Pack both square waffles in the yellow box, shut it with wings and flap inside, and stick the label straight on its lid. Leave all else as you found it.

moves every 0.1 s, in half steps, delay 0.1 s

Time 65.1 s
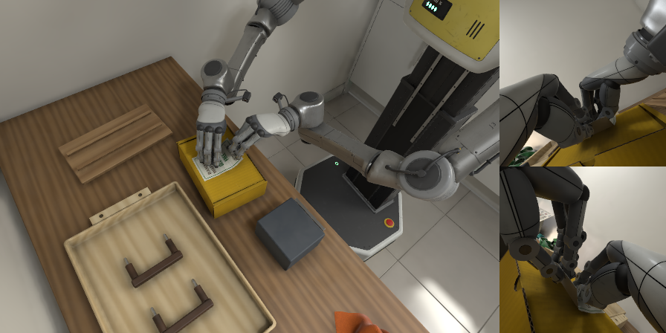C556 R490671362496576435495435424000t519553631i527560637m506556635r488551631e532635487 L502666368433562460546578543000t517460634i524448635m507444635r489448631e608640337

Rt499498501 Lt500499499i500496501m500498500r500499500
Rt499498501 L508494502t500500499i501491502m500496500r500497500
Rt499498501 L522494510t499504499i501488502m500493500r500491500
Rt499498501 L537492520t499508499i501483501m500490500r500489500
L545492527t499508498i501485500m500491500r500491499
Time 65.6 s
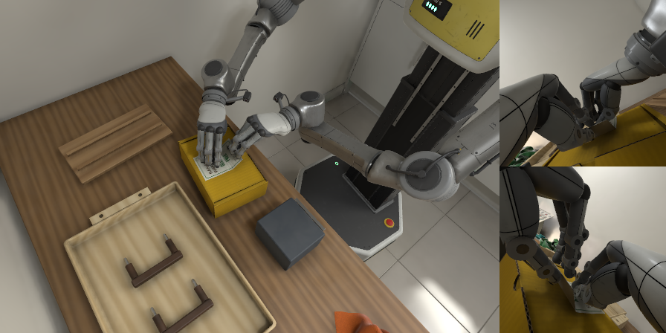C556 R490671362496576435495435424000t519552631i527560637m506555635r488551631e532635487 L505666369433562460546578543011t515468635i524443636m507438635r489441631e609641336

Rt499498501 L546492524500502500500t499505498i501489499r500491500e516508495
Rt499498501 L551498496498510497500i500495499e525498460
Rt499498501 L553506465495518491500e543486422
R499510498t499498501 L552514438493524488500t500498499e551474401
Rt499498501m500497499r500504500 L546516427492524486500t500498500e551462397
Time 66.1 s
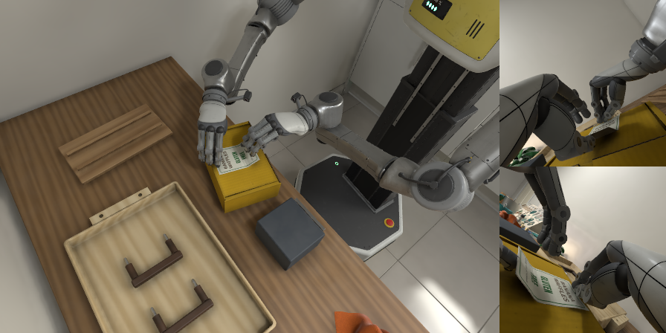C556 R490672362496576435495435424000t519554631i527560637m506555635r488551631e532635487 L516667368432564464552577537028t515475633i525430636m507430635r489430631e618640323

Rt499499500i497489496 L531524438494520490500t500498501
Rt499500500 L518534460496512493500
Rt499501500i497488496m500497499 L507540480
Rt499502499i497487495m500497498 L501544486t498513503
Rt499494502i498492498m500499500 L496540486499500498500t496520504
